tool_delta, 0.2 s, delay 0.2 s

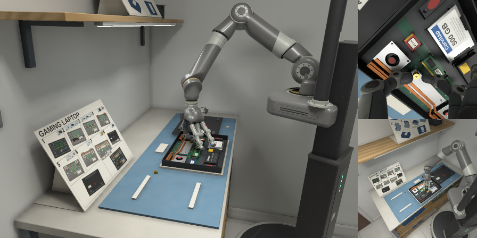R 76 550 1301, 4 100 -5, 56 -7 -83, 18, tips 0 -22 158, 30 125 157, 0 19 161, -30 118 163. Base. Camera 593, 1 32 95, 100 -2 0

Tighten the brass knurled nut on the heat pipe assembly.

R501500501500506413499t500500500i500501500m500500500r500505496 B500500500
